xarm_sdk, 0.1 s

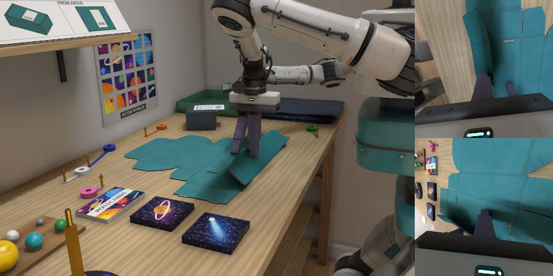R 482 -49 816, 4 60 -80, 1 -80 -60, 0. L 399 17 847, 0 -1 -100, 100 0 0, 0. Base. Camera 65 983 1216, 42 -85 -31, -90 -43 -4
right.set_servo_cartesian([482.4, -49.0, 816.2, -143.3, -2.1, -0.7])
right.set_gripper_position(0)
left.set_servo_cartesian([399.3, 16.6, 847.0, 179.8, 0.4, 89.9])
left.set_gripper_position(0)
base.move(0.0, 0.0, 0.0)

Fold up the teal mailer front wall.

right.set_servo_cartesian([478.6, -45.9, 798.4, -145.0, -0.5, 0.0])
right.set_gripper_position(3)
left.set_servo_cartesian([376.0, 28.4, 865.9, 178.9, 1.3, 85.3])
left.set_gripper_position(3)
